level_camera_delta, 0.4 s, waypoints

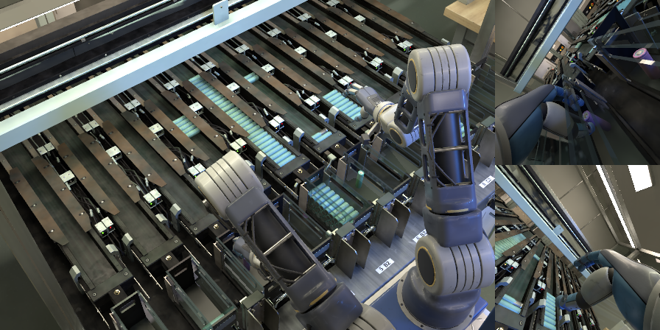R 273 1033 1111, -28 79 55, -35 -61 70, 60, tips 12 3 104, 20 75 105, 5 76 105, -8 34 55. L -24 1244 767, -14 97 18, 61 23 -76, 33, tips 13 -17 105, 20 -62 106, 6 -63 106, -9 -34 55. Camera 1260, -1 75 66, 100 2 0

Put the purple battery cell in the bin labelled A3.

R500500500500500500499t500500500i500499500m500500500r500500500 L499417501501500501501t500500500i500500500m500500500r500500500
